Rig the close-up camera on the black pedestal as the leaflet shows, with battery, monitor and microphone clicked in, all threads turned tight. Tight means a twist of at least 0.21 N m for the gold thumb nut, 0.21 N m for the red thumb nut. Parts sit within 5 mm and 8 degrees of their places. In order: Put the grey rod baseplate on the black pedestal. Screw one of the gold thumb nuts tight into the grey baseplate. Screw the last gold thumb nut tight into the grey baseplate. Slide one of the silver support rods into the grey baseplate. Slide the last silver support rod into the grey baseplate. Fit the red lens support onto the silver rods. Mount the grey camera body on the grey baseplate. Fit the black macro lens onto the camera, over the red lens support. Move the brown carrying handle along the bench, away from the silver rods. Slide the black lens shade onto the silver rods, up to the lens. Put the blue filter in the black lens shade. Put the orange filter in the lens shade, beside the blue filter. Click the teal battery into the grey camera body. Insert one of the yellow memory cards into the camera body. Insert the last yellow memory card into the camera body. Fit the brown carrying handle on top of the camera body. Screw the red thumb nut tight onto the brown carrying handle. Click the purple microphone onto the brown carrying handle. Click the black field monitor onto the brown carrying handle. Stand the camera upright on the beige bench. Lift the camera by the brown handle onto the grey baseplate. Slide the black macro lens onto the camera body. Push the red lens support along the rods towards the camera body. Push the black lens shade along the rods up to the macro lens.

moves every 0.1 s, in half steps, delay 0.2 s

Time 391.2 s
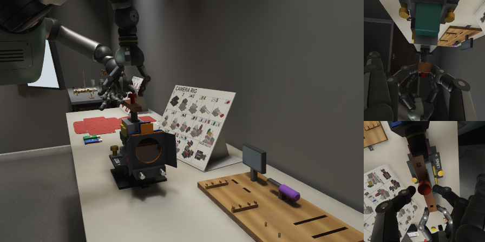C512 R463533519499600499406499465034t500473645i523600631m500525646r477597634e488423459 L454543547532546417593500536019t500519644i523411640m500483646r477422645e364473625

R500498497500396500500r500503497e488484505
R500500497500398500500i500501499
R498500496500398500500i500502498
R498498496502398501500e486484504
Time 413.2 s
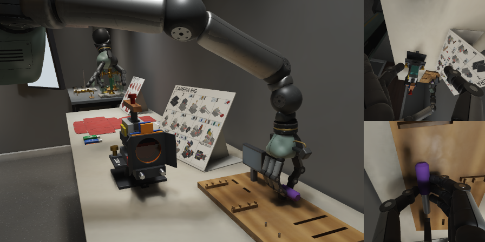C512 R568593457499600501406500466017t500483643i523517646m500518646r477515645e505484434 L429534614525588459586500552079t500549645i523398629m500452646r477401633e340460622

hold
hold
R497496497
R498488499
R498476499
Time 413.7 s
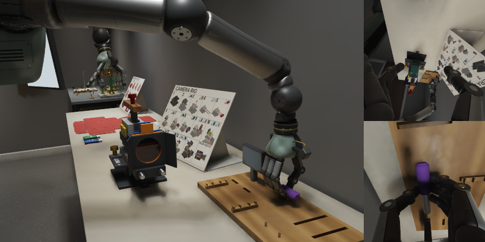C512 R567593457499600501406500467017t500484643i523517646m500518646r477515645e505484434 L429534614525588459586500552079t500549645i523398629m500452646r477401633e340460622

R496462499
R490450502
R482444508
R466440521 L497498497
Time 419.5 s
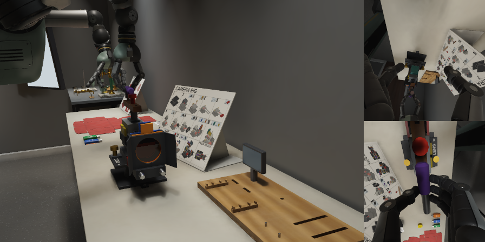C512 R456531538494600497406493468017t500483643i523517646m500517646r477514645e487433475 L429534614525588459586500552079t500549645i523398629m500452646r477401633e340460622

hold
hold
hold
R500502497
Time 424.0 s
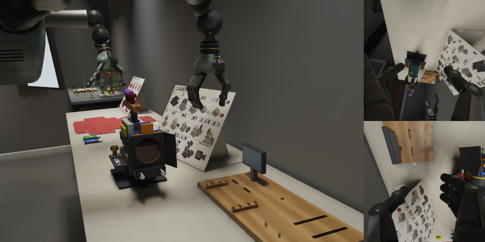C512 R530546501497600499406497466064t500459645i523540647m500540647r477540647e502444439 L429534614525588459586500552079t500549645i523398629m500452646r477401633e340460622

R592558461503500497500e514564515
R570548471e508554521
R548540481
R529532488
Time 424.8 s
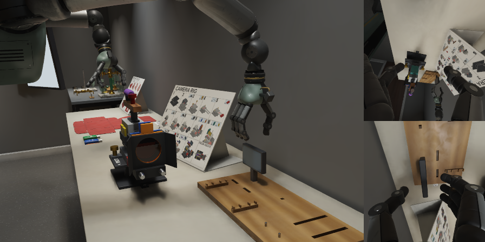C512 R555564491499600500406499466064t500459645i523540647m500540647r477540647e506463443 L429534614525588459586500552079t500549645i523398629m500452646r477401633e340460622

hold
hold
hold
hold
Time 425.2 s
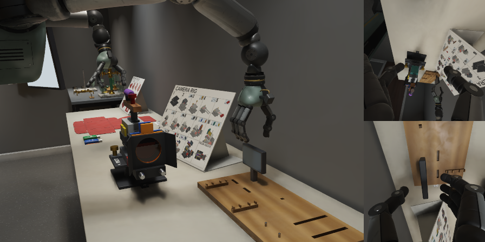C512 R555565491499600500406499466064t500459645i523540647m500540647r477540647e506464443 L429534614525588459586500552079t500549645i523398629m500452646r477401633e340460622

hold
R500500497501500498500t500504500i500497500m500496500r500497500
R498504499t500505500i500495500m500495500r500495500
R497512497t500505500m500495500
R496518499t500505500i500495500m500495500r500495500
R498526499t500505500i500495500m500495500r500495500
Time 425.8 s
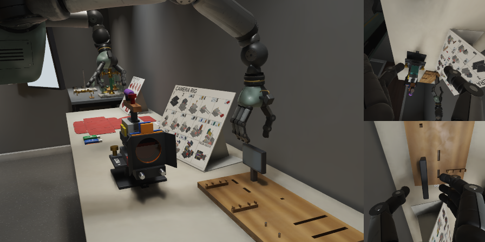C512 R555567492500600501406500466056t500462645i523536647m500536647r477536647e506465443 L429534614525588459586500552079t500549645i523398629m500452646r477401633e340460622

R498530499500500497500t500505500i500495500m500495500r500495500
R498532499t500505500i500495500m500495500r500495500
R497532497t500505500i500495500m500495500r500495500
R498522499t500505500i500495500m500494500r500495500
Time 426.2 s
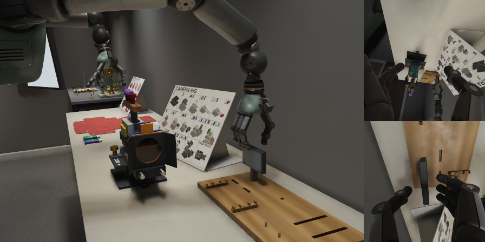C512 R555573492501600500406501466046t500467645i523531647m500531647r477531647e506469444 L429534614525588459586500552079t500549645i523398629m500452646r477401633e340460622

R497512497t500506500i500495500m500494500r500495500
R498504496500498500500t500506500i500495500m500494500r500495500
Rt500506500i500495500m500494500r500495500
Rt500506500i500495500m500494500r500495500
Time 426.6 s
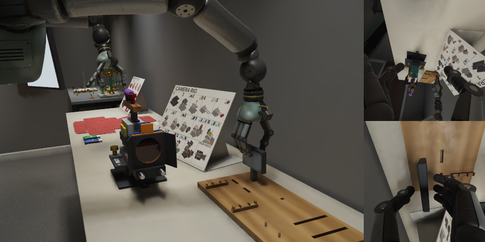C512 R555577492501600500406501465034t500473645i523525647m500524647r477525647e506471445 L429534614525588459586500552079t500549645i523398629m500452646r477401633e340460622

R500500497500502500500t500506500i500495500m500494500r500495500
Rt500506500i500495500m500494500r500495500
R497500497t500506500i500495500m500494500r500495500
Rt500506500i500495500m500494500r500495500
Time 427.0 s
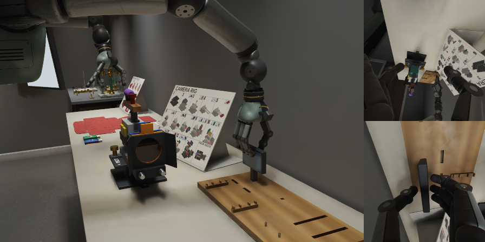C512 R555577492501600500406500466019t500480645i523519647m500516647r477519647e506471446 L429534614525588459586500552079t500549645i523398629m500452646r477401633e340460622

Rt500506500i500495500m500494500r500495500
Rt500501500i500495500m500499500r500495500
Ri500495500m500499499r500495500
Rt500503499i500499500m500496499r500499500
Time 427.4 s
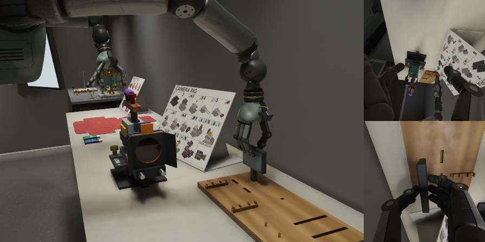C512 R555577492501600500406501466013t500483646i523514647m500514648r477514647e506471445 L429534614525588459586500552079t500549645i523398629m500452646r477401633e340460622

Rt500520492i500493497m500488496r500492497
Rt500535480i500485493m500481492r500485493
Rt500543469i500478488m500475487r500478488
Rt500541470r500477488
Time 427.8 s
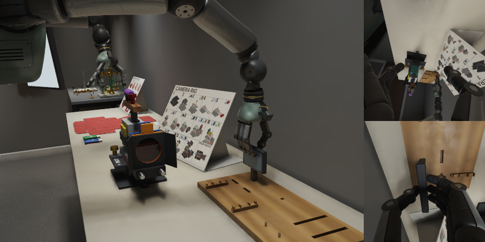C512 R555577492500600500406500466010t500485645i523513647m500513647r477513647e506471445 L429534614525588459586500552079t500549645i523398629m500452646r477401633e340460622

R500492497t500540471i500477489m500474487
R500484497
R498472499
R496460499
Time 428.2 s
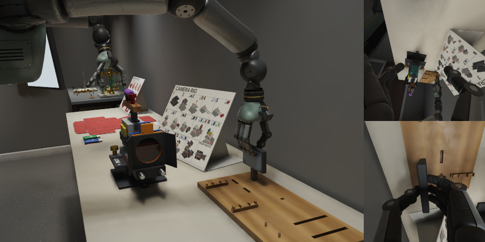C512 R555576492500600500406500466009t500486645i523513646m500513647r477513646e506470445 L429534614525588459586500552079t500549645i523398629m500452646r477401633e340460622

R487446499
R475438502
R456436504
R437434509
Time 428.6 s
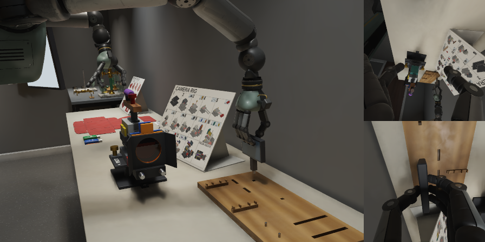C512 R553565492501600500406501466009t500486644i523513646m500513647r477513646e506464441 L429534614525588459586500552079t500549645i523398629m500452646r477401633e340460622

R416434511502500501500
R400432517e492458469
R396432518e489450482
R395432520e487446494
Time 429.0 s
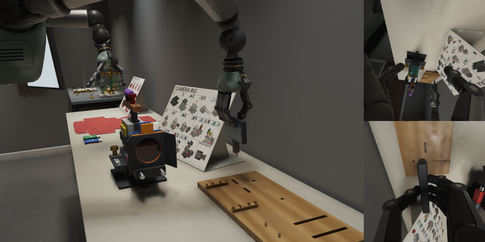C512 R535551496501600501406501466009t500486644i523513646m500513647r477513646e505454432 L429534614525588459586500552079t500549645i523398629m500452646r477401633e340460622

R394432519e483438501
R392434517e481438507
R392434517e478440510
R394434519e474436515
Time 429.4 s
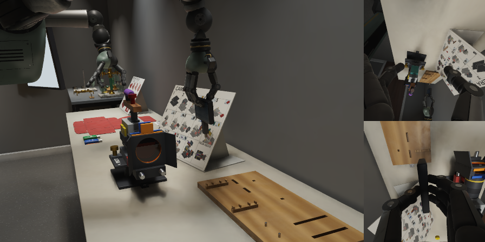C512 R512536500501600501406501466009t500486644i523513646m500513647r477513646e501441430 L429534614525588459586500552079t500549645i523398629m500452646r477401633e340460622

R392432520e474442520
R394432519e470440522
R395434520e465436525
R398436520502500501500e465444525
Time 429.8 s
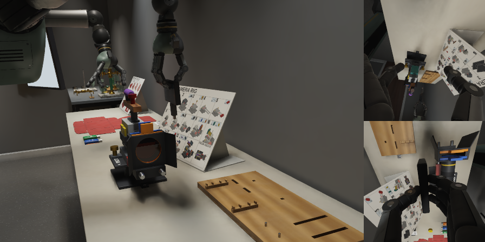C512 R489522504501600501406501466009t500486644i523513646m500513647r477513646e495428433 L429534614525588459586500552079t500549645i523398629m500452646r477401633e340460622

R410446515e473462522
R427460511e482474521
R448476508t500539473i500476488r500476488
R470490503500500503500
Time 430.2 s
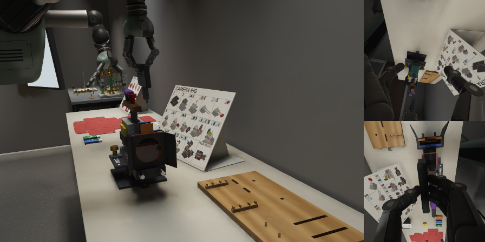C512 R470510508502600501406502466009t500486644i523513646m500513647r477513646e488418437 L429534614525588459586500552079t500549645i523398629m500452646r477401633e340460622

R486502501
R496508499
hold
R498502496
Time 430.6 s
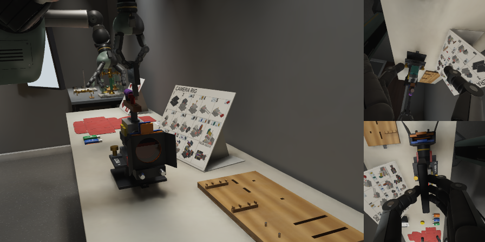C512 R466510509500600501406501466009t500486644i523513646m500513647r477513646e488417440 L429534614525588459586500552079t500549645i523398629m500452646r477401633e340460622

R497500497
hold
hold
hold
hold
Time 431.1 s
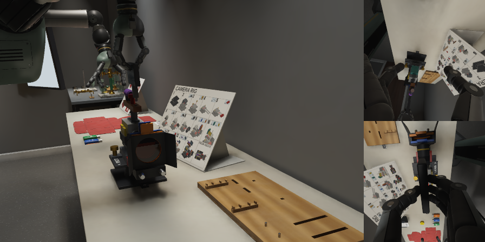C512 R466511509500600501406501466009t500486644i523513646m500513647r477513646e488418440 L429534614525588459586500552079t500549645i523398629m500452646r477401633e340460622

R501500496499500502500
R504500495496500505500
R504502495496498507500
R503506497
R501508496499500502500
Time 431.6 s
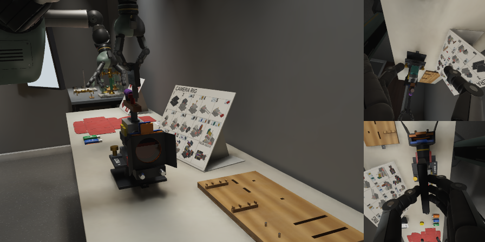C512 R466511509498600499406498466009t500486644i523513646m500513647r477513646e489419440 L429534614525588459586500552079t500549645i523398629m500452646r477401633e340460622

R498508496
R498506496
R498504496
R498502496
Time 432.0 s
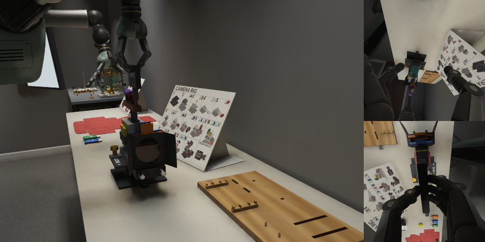C512 R467513509496600498406496465009t500486644i523513646m500513647r477513646e489420441 L429534614525588459586500552079t500549645i523398629m500452646r477401633e340460622

R500502497
R500504497
R498506496
R498506496
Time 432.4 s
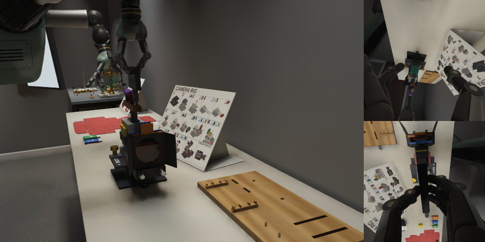C512 R467515509496600498406496466009t500486644i523513646m500513647r477513646e490420441 L429534614525588459586500552079t500549645i523398629m500452646r477401633e340460622

R498504496
R500502497
hold
hold
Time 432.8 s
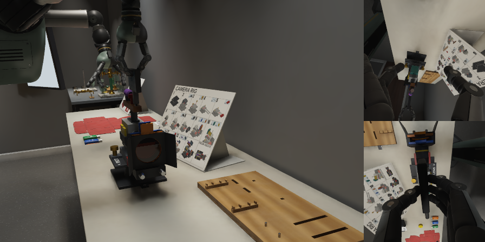C512 R467516509496600498406496465009t500486644i523513646m500513647r477513646e490421442 L429534614525588459586500552079t500549645i523398629m500452646r477401633e340460622

hold
R498502496
R498508496
R498514496
R500516497
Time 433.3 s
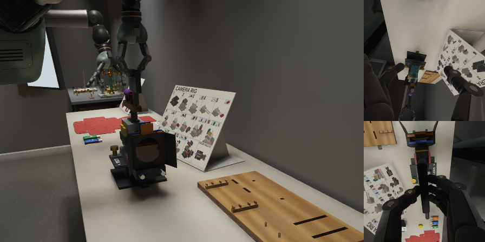C512 R467517509496600498406496465009t500486644i523513646m500513647r477513646e491422442 L429534614525588459586500552079t500549645i523398629m500452646r477401633e340460622

R498522496
R498526496t500539472i500477489r500477489
hold
hold
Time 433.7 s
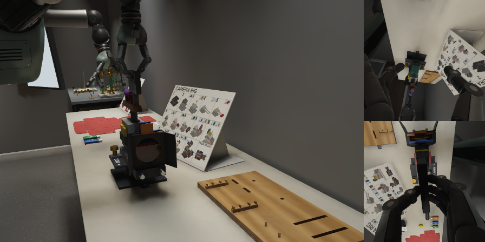C512 R466517509497600499406497466009t500486644i523513646m500513647r477513646e491422442 L429534613525588459586500552079t500549645i523398629m500452646r477401633e340460622

R500516494
R500508494
R500500494e496496502
R500494494e494492500
R498492496
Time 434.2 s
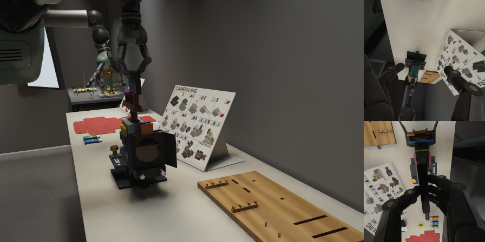C512 R467517509496600498406496466009t500486644i523513646m500513647r477513646e491422442 L429534614525588459586500552079t500549645i523398629m500452646r477401633e341460622

hold
hold
R498498496
hold
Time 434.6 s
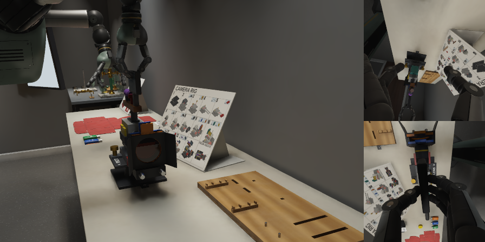C512 R467517509496600498406496466009t500486644i523513646m500513647r477513646e490421442 L429534614525588459586500552079t500549645i523398629m500452646r477401633e340460622

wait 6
R498496496t500530483i500483493m500481492r500483493
R498494496t500509496i500495498m500494498r500495498
Rt500499500i500501500m500501500r500501500
R500494494
Ri500501500r500501500
Rt500500499m500500499
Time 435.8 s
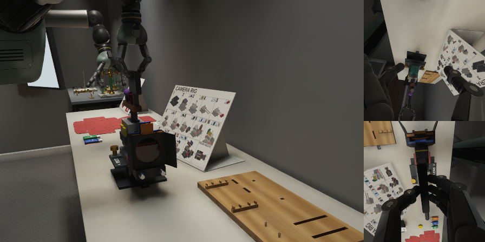C512 R466517509496600498406496465013t500484645i523514647m500514648r477514647e490421442 L429534614525588459586500552079t500549645i523398629m500452646r477401633e340460622

R500494497t500498499i500503499m500503499r500503499
R500488497t500493499i500507499m500509499r500507499
R500480497t500488500i500510500m500513499r500510500
R500474497t500487501i500512501m500512500r500512501
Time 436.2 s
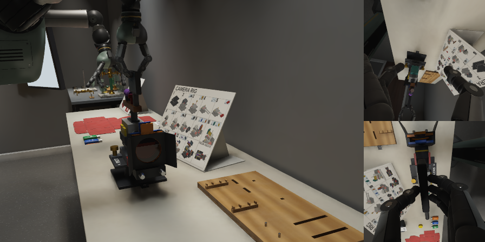C512 R467516509496600498406496465016t500482644i523516646m500516647r477516646e490420441 L429534614525588459586500552079t500549645i523398629m500452646r477401633e340460622

R510472495503498503500t500487501i500512500m500511500r500512500
R524478491507498504500t500487500i500512500m500510500r500512500
R543494484512496505500t500487500i500512500m500511500r500512500
R562510477518494507500t500487500i500512500m500512500r500512500
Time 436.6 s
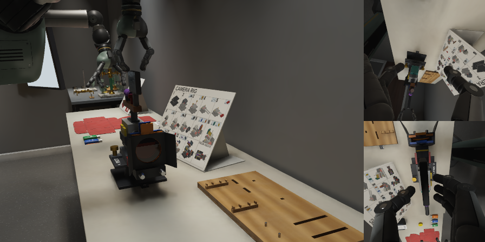C512 R468510509495600500407496465043t500469645i523529647m500530646r477529647e490419437 L429534614525588459586500552079t500549645i523398629m500452646r477401633e340460622

R581528465521492510500t500487500i500512500m500512500r500512500
R590542451523492510500t500490500i500510500m500510500r500510500e519562400
R595556434525492508500i500502501e509572386
R592564421524494505500i500492502m500502501e498576384
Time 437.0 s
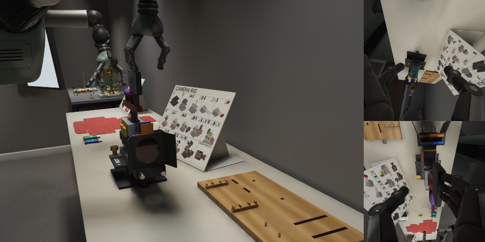C512 R482513504488599512409494460071t500455645i523553646m500544646r477543647e494429418 L429534614525588459586500552079t500549645i523398629m500452646r477401633e340460622

R586570408521494503500i500489501m500498501
R579568397521494500500m500495501
R569554390520496499500i500498500r500494501
R556536387517496499500
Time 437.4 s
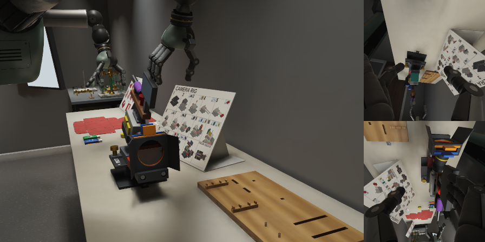C512 R502524486478594528412493454081t500451645i523548647m500550647r477552646e491446393 L429534614525588459586500552079t500549645i523398629m500452646r477401633e341460622

R541524398514496499500r500499500
R531518419511496499500
R523512446507498501500
R515506468
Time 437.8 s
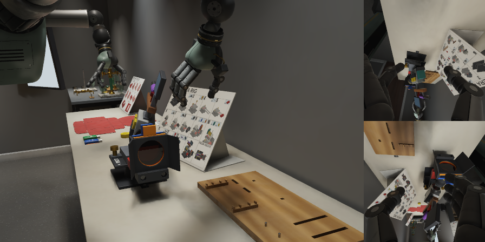C512 R514532464477589539413499451080t500450645i523548647m500548647r477548646e483457378 L429534613525588459586500552079t500549645i523398629m500452646r477401633e340460622

R506502487500500500500
hold
R496498499500500500500
hold
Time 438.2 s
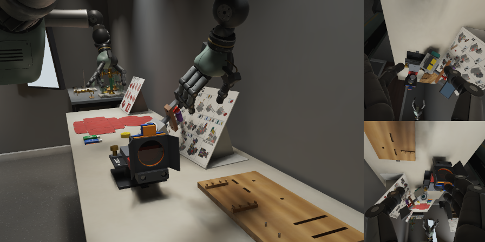C512 R517533458476588541413500450080t500450645i523548647m500548647r477548646e481459376 L429534614525588459586500552079t500549645i523398629m500452646r477401633e340460622

R498498499
hold
hold
hold
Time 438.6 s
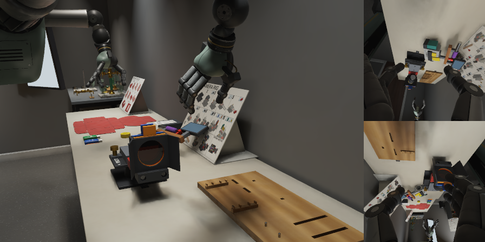C512 R517533458476588541413500450080t500450645i523548647m500548647r477548646e481459376 L429534613525588459586500552079t500549645i523398629m500452646r477401633e340460622

hold
hold
Lt500502501m500499501
Lt500508502m500492502
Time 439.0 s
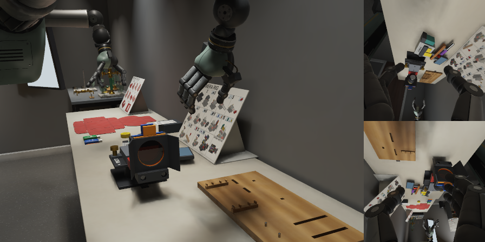C512 R517533458476588541413500450080t500450645i523548647m500548647r477548646e481459376 L429534613525588459586500552079t500549645i523398629m500452646r477401633e340460622

Lt500514502m500483501
Lt500522500m500478500
Lt500516500m500482499
Lt500513498
Lt500507498
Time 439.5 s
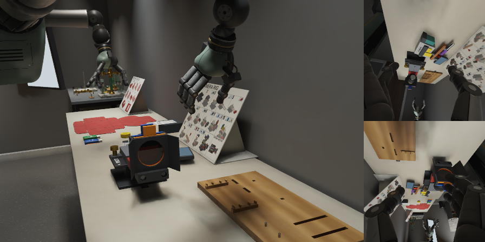C512 R517533458476588541413500450080t500450645i523548647m500548647r477548646e482459376 L429534614525588459586500552121t500569647i523398629m500429648r477401633e340460622

hold
Lt500503499
L502502494504504498500t500497500m500503500
L508510488507512495500t500493500m500507500
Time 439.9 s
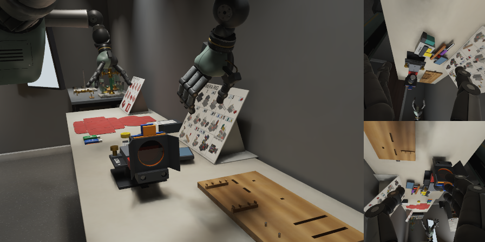C512 R517533458476588541413500450080t500450645i523548647m500548647r477548646e482459376 L429534613525588459586500552126t500574645i523398629m500426647r477401633e340460622

L520522475512526492500t500490500m500510499
L531538458522542490500t500489499m500510499
L548554441530560487500t500491499m500510499
L562568426536576483500t500492500m500510500
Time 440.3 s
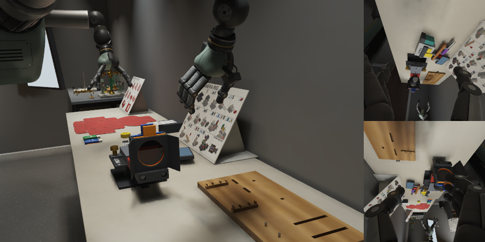C512 R516533459476588541413500450080t500450645i523548647m500548647r477548646e481459376 L432538610523590462592493538114t500567645i523398629m500435647r477401633e346459623

L570578417537590485500t500494500m500510500
L572582414537596488500t500494500m500511500
L575584411536598492500t500494500m500511499
L573582413534598498500t500493500m500512494
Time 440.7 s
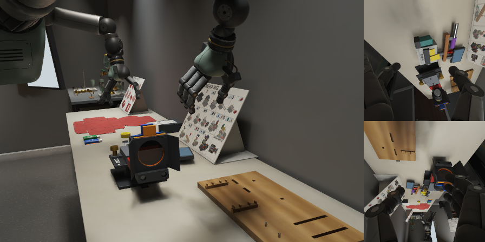C512 R517533458476588541413500450080t500450645i523548647m500548647r477548646e482459376 L446553594514596476595481476093t500558645i523398629m500447647r477401633e373456622

L564574423528588501500t500492500m500512490
L552568434521576503500t500491499m500511486
L538554453516556503500t500491496m500509489
L523542470510536501500t500491493m500503493
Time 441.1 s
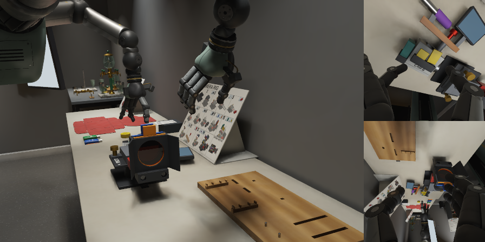C512 R517533458476588541413499450080t500450645i523548647m500548647r477548646e481459376 L462571576504600494556493417070t500551645i523398629m500463639r477401633e408459609

L510530485506518500500t500491491m500502498
L501520496t500491488
L497512500t500491489
L499506502t500491497i500501501m500509497r500497498
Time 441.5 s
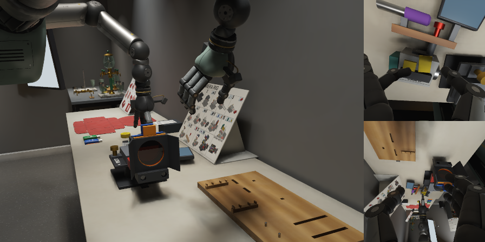C512 R517533458476588541413500450080t500450645i523548647m500548647r477548646e481459376 L467580570501600500534500406052t500539638i523398629m500469631r477401633e417463603

L499502502500500500500t500504504i500500499m500501500r500496496
Lt500502500
Lt500499498m500499501r500498498
Lt500491496i500501500m500512495r500503502
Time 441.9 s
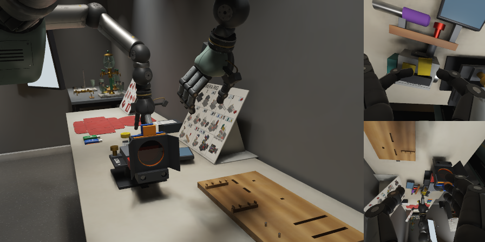C512 R517533458476588541413500450080t500450645i523548647m500548647r477548646e481459376 L467582570501600500534500406044t500534633i523400631m500472630r477399630e418463602

Lt500499499i500498498m500499500r500499500
Lt500500499i500498498m500496501
Lt500502499i500494495
L496498502
